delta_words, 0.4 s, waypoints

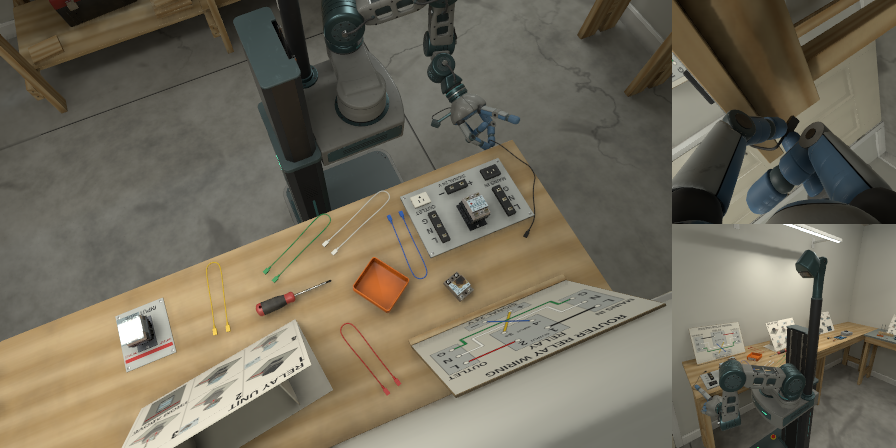R 362 1170 721, 51 36 -78, 75 26 61, 1, tips 0 -9 157, -24 0 99, 0 10 156, -126 0 136. Base. Camera 1996, -7 92 38, 100 7 0

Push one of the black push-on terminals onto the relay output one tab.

R left 3 up 33 away 7 tipaway 0 close 1t500511494i500500501m500489495r500500499 B500500500
